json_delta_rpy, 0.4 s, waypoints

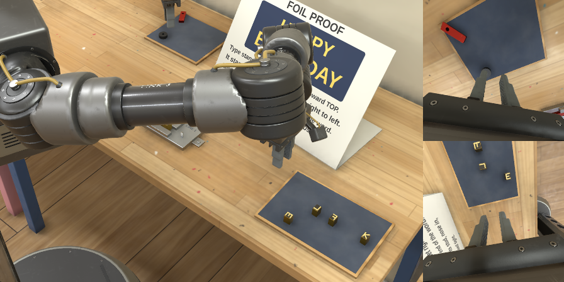R 523 -321 124, 1 0 -100, -91 -41 0, 23. L 545 309 76, 0 0 -100, -23 -97 0, 26. Base. Camera -10 -1035 1055, 32 63 -71, 89 -45 1

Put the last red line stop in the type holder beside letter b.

{"right": {"position": {"x": -0.1, "y": -0.3, "z": -0.3}}, "left": {"position": {"x": 52.5, "y": 57.7, "z": -10.3}, "rotation": {"roll": 0.3, "pitch": -0.3, "yaw": 45.6}}}
